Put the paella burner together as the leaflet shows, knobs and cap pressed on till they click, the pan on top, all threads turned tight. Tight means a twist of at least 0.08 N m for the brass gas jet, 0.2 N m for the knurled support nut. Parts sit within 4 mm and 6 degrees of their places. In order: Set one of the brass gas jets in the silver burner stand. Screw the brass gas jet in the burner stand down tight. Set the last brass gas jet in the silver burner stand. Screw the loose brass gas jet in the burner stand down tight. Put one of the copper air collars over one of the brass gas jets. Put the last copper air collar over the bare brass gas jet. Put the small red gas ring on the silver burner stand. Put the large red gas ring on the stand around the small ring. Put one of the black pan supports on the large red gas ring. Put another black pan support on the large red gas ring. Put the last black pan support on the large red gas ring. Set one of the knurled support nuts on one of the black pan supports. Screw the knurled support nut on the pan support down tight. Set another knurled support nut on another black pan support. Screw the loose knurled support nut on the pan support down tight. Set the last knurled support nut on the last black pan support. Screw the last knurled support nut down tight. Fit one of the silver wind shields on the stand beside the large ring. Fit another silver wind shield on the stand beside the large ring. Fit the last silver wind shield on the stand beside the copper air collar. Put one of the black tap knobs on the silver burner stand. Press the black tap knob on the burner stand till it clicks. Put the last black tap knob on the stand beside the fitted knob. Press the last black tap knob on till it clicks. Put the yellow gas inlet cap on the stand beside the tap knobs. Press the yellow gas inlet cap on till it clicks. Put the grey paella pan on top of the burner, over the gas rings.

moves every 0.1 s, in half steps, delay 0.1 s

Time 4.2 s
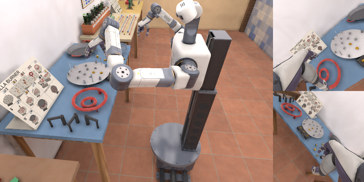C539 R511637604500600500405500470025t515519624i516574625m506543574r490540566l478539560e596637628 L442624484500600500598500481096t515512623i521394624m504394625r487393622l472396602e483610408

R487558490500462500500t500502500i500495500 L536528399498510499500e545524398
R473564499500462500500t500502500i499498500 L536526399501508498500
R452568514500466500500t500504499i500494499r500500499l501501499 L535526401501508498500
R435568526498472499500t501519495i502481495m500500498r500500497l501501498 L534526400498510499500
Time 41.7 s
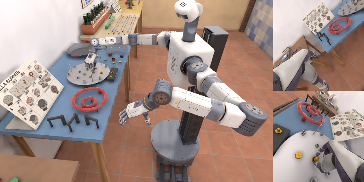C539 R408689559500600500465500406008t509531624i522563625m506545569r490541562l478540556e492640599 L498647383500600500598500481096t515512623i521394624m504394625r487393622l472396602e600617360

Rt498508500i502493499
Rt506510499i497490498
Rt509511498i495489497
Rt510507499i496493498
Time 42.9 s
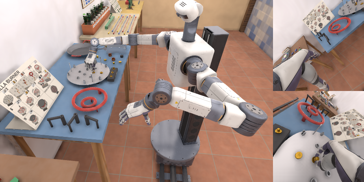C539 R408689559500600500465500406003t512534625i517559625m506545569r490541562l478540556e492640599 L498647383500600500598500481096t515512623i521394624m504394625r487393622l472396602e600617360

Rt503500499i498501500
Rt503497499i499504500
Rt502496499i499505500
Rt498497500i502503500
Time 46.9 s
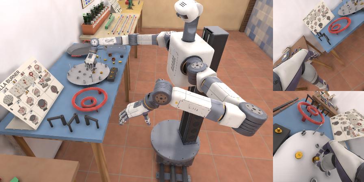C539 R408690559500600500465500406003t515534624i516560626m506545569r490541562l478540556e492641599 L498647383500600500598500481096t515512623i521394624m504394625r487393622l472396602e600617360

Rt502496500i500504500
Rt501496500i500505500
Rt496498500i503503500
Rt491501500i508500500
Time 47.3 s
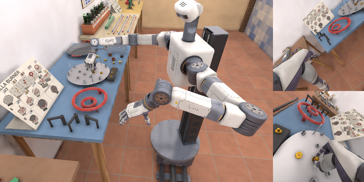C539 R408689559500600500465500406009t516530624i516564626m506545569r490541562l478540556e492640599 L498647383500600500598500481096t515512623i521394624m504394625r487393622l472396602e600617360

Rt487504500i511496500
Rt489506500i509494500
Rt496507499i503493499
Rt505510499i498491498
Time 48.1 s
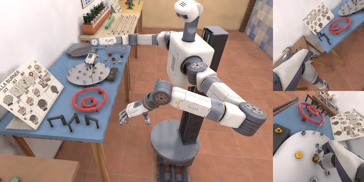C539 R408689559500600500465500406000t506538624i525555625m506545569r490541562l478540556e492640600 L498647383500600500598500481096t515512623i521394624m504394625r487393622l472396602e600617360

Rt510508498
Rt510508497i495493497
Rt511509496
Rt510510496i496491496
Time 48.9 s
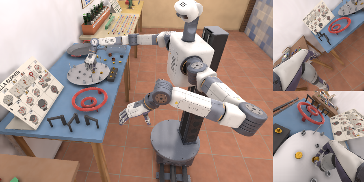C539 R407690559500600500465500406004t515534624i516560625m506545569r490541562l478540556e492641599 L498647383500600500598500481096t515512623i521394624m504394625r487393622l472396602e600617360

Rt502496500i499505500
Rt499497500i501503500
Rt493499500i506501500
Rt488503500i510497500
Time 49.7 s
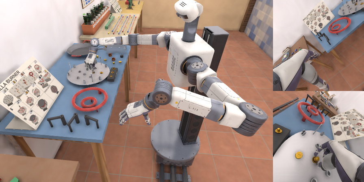C539 R408690559500600500465500406000t504537624i527557625m506545569r490541562l478540556e492640600 L498647383500600500598500481096t515512623i521394624m504394625r487393622l472396602e600617360

Rt509511498i495489497
Rt509507499i496494498
Rt510507499
Rt510507498i496494497
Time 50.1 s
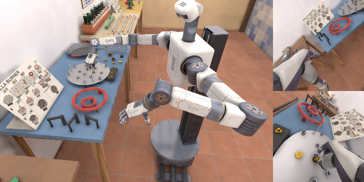C539 R408689559500600500465500406000t506537624i524555625m506545569r490541562l478540556e492640600 L498647383500600500598500481096t515512623i521394624m504394625r487393622l472396602e600617360

Rt510508497
Rt510509497i496493497
Rt510510496i496492496
Rt510511496
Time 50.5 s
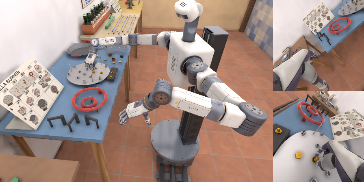C539 R408689559500600500465500406002t511534624i519558625m506545569r490541562l478540556e492640599 L498647383500600500598500481096t515512623i521394624m504394625r487393622l472396602e600617360

Rt508512496i498490497
Rt506513496
Rt502499500i499502500
Rt501496500i499505500
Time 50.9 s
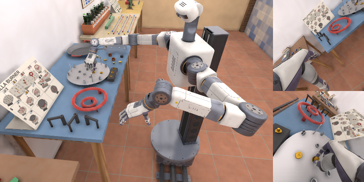C539 R408689559500600500465500406003t516534624i516560626m506545569r490541562l478540556e492640599 L498647383500600500598500481096t515512623i521394624m504394625r487393622l472396602e600617360

Rt500496500i500505500
Rt495498500i504503500
Rt490501500i509499500
Rt487505500i511495500
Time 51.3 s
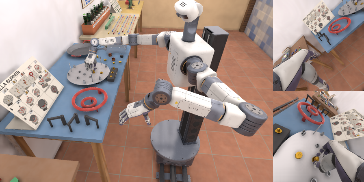C539 R408690559500600500465500406009t511530624i520564626m506545569r490541562l478540556e492640599 L498647383500600500598500481096t515512623i521394624m504394625r487393622l472396602e600617360

Rt491507500i508493500
Rt498508499i502492499
Rt506510499i497490498
Rt509511498i495489497
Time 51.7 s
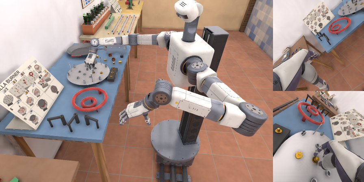C539 R408690559500600500465500406000t504538624i526555625m506545569r490541562l478540556e492640600 L498647383500600500598500481096t515512623i521394624m504394625r487393622l472396602e600617360

Rt510507499i496493498
hold
Rt510507498i497494497
Rt510508497i496493496
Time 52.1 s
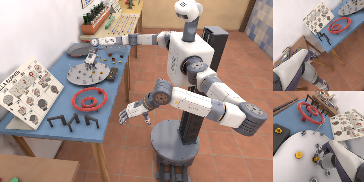C539 R408689559500600500465500406000t506537625i524555626m506545569r490541562l478540556e492640599 L498647383500600500598500481096t515512623i521394624m504394625r487393622l472396602e600617360

Rt511509497i496493496
Ri495492496
R500500500t510511496
hold
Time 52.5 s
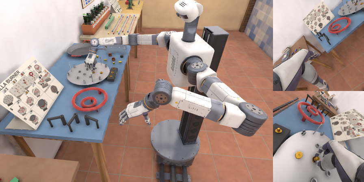C539 R408690559500600500465500406002t511534625i519559625m506545569r490541562l478540556e492641599 L498647383500600500598500481096t515512623i521394624m504394625r487393622l472396602e600617360

Rt508512496i500489497
Rt503500499i498501500
Rt502497500i498504500
Rt501496500i499505500
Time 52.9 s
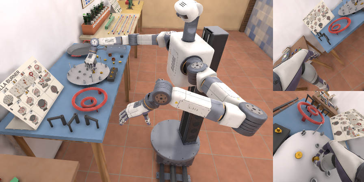C539 R408690559500600500465500406005t516533624i516561626m506545569r490541562l478540556e492641599 L498647383500600500598500481096t515512623i521394624m504394625r487393622l472396602e600617360

Rt497497500i502503500
Rt492500500i507500500
Rt488504500i511496500
Rt489506500i511495500
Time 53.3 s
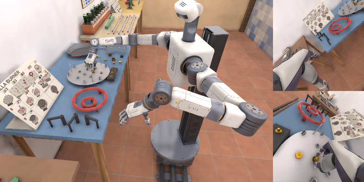C539 R408690559500600500465500406008t509531624i522563626m506545569r490541562l478540556e492641599 L498647383500600500598500481096t515512623i521394624m504394625r487393622l472396602e600617360

Rt495507499i505494499
Rt503509499i499491498
Rt508511498i494489497
Rt510508499
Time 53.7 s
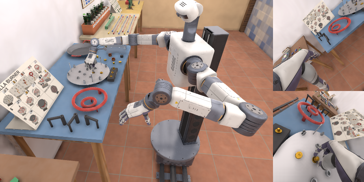C539 R408690559500600500465500406000t505538624i526555625m506545569r490541562l478540556e492641600 L498647383500600500598500481096t515512623i521394624m504394625r487393622l472396602e600617360

hold
Rt510507499i497494498
Rt510508498i497493497
Ri496493497
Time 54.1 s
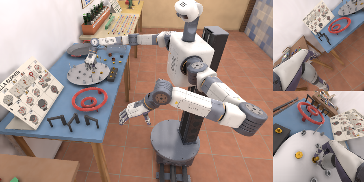C539 R408689559500600500465500406000t507536625i523557625m506545569r490541562l478540556e492640600 L498647383500600500598500481096t515512623i521394624m504394625r487393622l472396602e600617360

Rt510509496i496492496
Rt510510496i496491496
Rt509511496i497490496
Rt508512496
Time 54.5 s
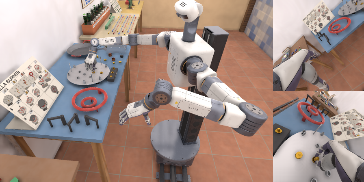C539 R408690559500600500465500406003t513534624i517559625m506545569r490541562l478540556e492641599 L498647383500600500598500481096t515512623i521394624m504394625r487393622l472396602e600617360

Rt504501499i498501500
Rt503498499i499503500
Rt502496500i499505500
Rt499497500i500504500
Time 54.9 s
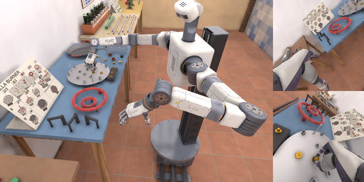C539 R408690559500600500465500406007t517532624i515562625m506545569r490541562l478540556e492641599 L498647383500600500598500481096t515512623i521394624m504394625r487393622l472396602e600617360

R500502500t494499500i505502500
Rt489502500i510498500
Rt488505500i512495500
Rt492507500i508493500
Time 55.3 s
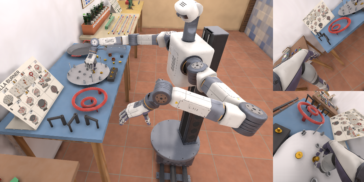C539 R408690559500600500465500406008t508531624i523563625m506545569r490541562l478540556e492641599 L498647383500600500598500481096t515512623i521394624m504394625r487393622l472396602e600617360

Rt500509500i501492499
Rt506511499i495489498
Rt509511498i494489496
Rt510507499i496493498
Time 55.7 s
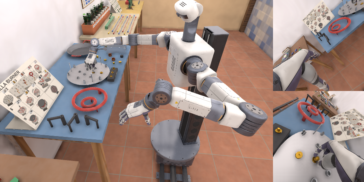C539 R408690559500600500465500406000t505538624i525555625m506545569r490541562l478540556e492641600 L498647383500600500598500481096t515512623i521394624m504394625r487393622l472396602e600617360

Ri497494497
Rt510507498i497494497
Rt510508497i496493497
Rt511509497i496493497
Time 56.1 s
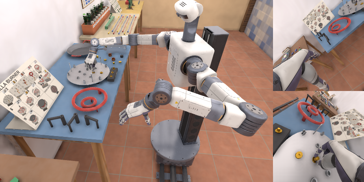C539 R408690559500600500465500406000t507536624i523557625m506545569r490541562l478540556e492641599 L498647383500600500598500481096t515512623i521394624m504394625r487393622l472396602e600617360

Rt511510496i496492496
Ri497491496
Rt508512496
Ri499490497
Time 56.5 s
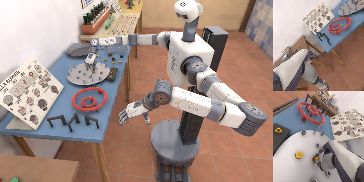C539 R408690559500600500465500406003t514534624i517559625m506545569r490541562l478540556e492641599 L498647383500600500598500481096t515512623i521394624m504394625r487393622l472396602e600617360

Rt503499499i498502500
Rt502496499i498505500
hold
Rt496498500i503503500
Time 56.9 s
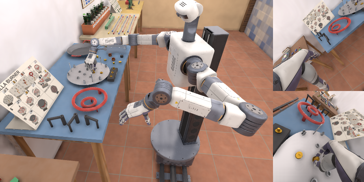C539 R408690559500600500465500406007t516532624i515562625m506545569r490541562l478540556e492641599 L498647383500600500598500481096t515512623i521394624m504394625r487393622l472396602e600617360

Rt490501500i508500500
Rt487504500i511496500
Rt489506500i510494500
Rt497507500i504493499
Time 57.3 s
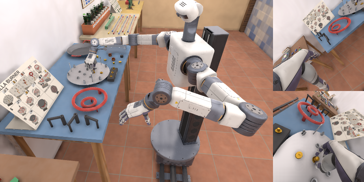C539 R408690559500600500465500406006t505532624i525562625m506545569r490541562l478540556e492641599 L498647383500600500598500481096t515512623i521394624m504394625r487393622l472396602e600617360

Rt505510499i498491498
Rt509511499i494489497
Rt510508499i495492498
Ri496494498
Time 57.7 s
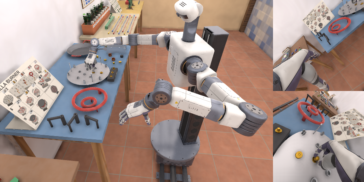C539 R408690559500600500465500406000t505538624i525555625m506545569r490541562l478540556e492641600 L498647383500600500598500481096t515512623i521394624m504394625r487393622l472396602e600617360

Rt510507499
Rt510508498i497494497
Rt510509497i497493497
Rt510509497i496492497
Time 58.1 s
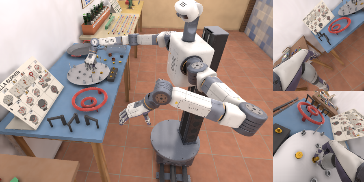C539 R408690559500600500465500406000t508536625i522557625m506545569r490541562l478540556e492641599 L498647383500600500598500481096t515512623i521394624m504394625r487393622l472396602e600617360

Rt510510496
Ri497491496
Rt508512496i498490496
Rt503500500i497501500
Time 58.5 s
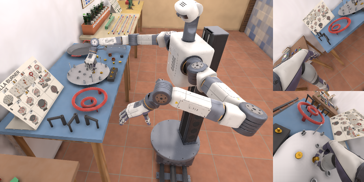C539 R408690559500600500465500406003t513534624i517559625m506545569r490541562l478540556e492641599 L498647383500600500598500481096t515512623i521394624m504394625r487393622l472396602e600617360

Rt502497500i499504500
Rt501496500i500505500
Rt498497499i502503499
Rt493500500i506501500
